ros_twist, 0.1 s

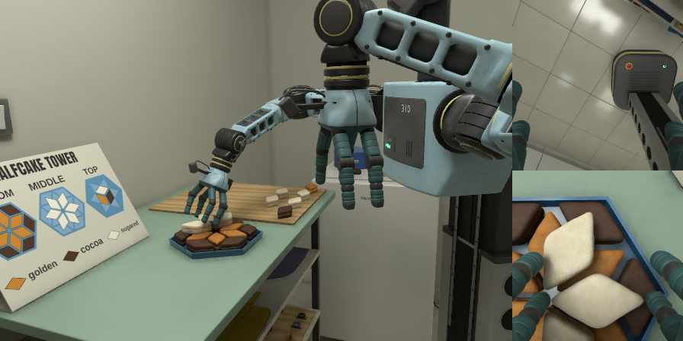R 580 -215 64, 42 24 -88, 50 -87 0, 81, tips 19 -49 131, 19 49 131, -19 49 131, -19 -49 131. L 360 337 270, 0 0 -100, 0 -100 0, 112, tips 19 66 131, 19 -66 131, -19 -66 131, -19 66 131. Base. Camera 545 885 419, -11 -97 -21, -99 12 -4

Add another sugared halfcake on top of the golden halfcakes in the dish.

right_twist: {linear: {x: -0.012, y: -0.020, z: 0.088}, angular: {x: 0.00, y: 0.00, z: 0.00}}
right_gripper: {position: 0.081}
right_thumb: {thumb_x: 0.000, thumb_y: 0.000, thumb_z: 0.000}
right_index: {index_x: 0.000, index_y: 0.000, index_z: 0.000}
right_middle: {middle_x: 0.000, middle_y: 0.000, middle_z: 0.000}
right_ring: {ring_x: 0.000, ring_y: 0.000, ring_z: 0.000}
left_twist: {linear: {x: 0.000, y: 0.000, z: 0.000}, angular: {x: 0.00, y: 0.00, z: 0.00}}
left_gripper: {position: 0.112}
left_thumb: {thumb_x: 0.000, thumb_y: 0.000, thumb_z: 0.000}
left_index: {index_x: 0.000, index_y: 0.000, index_z: 0.000}
left_middle: {middle_x: 0.000, middle_y: 0.000, middle_z: 0.000}
left_ring: {ring_x: 0.000, ring_y: 0.000, ring_z: 0.000}
cmd_vel: {linear: {x: 0.000, y: 0.000}, angular: {z: 0.00}}
